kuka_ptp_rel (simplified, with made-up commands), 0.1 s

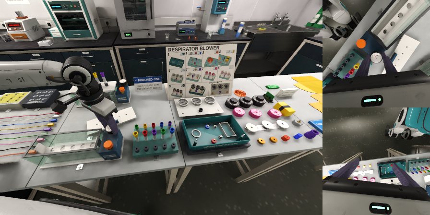R joints 165 69 -128 106 -57 115 -144, 320 -380 367, 0 0 -100, 0 100 0, 128. L joints 107 62 -110 121 -85 81 -145, 385 265 112, 0 -1 -100, 38 93 -1, 43. Torso joints 395. Base. Head 9 46. Camera 150 13 515, 69 11 -71, 16 -99 0

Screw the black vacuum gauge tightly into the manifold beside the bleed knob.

L: PTP_REL {A1 -0.39, A2 0.07, A3 0.43, A4 -0.10, A5 -0.02, A6 0.18, A7 -6.37}
L: GRIP(35.6)
